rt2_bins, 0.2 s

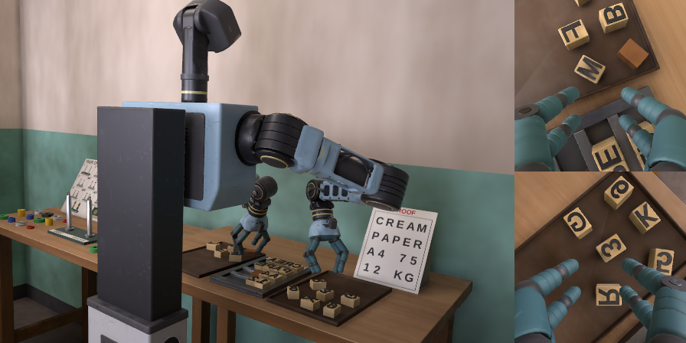R 383 -201 72, -27 -29 -92, -74 68 0, 47, tips 19 -32 131, 19 31 131, -19 31 131, -19 -32 131. L 415 103 66, 18 36 -91, 91 -42 1, 46, tips 19 31 131, 19 -31 131, -19 -31 131, -19 31 131. Base. Camera -718 -772 484, 79 60 -12, 60 -80 4

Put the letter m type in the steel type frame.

0 128 137 122 127 129 128 147 128 128 128 128 128 128 128 128 128 128 128 128 137 156 125 128 129 74 148 128 128 128 128 128 128 128 128 128 128 128 128 128 128 128
